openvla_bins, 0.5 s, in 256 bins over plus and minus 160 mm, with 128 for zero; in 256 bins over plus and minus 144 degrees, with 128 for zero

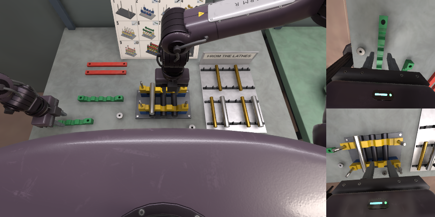R 29 -68 601, 0 37 93, 100 -1 1, 36. L -433 47 649, 0 37 93, -5 -93 37, 38. Base. Head 0 68. Camera 670, 0 -37 -93

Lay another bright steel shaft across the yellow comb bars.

216 132 116 128 128 128 84 128 128 128 128 128 128 87 128 128 128 128 128
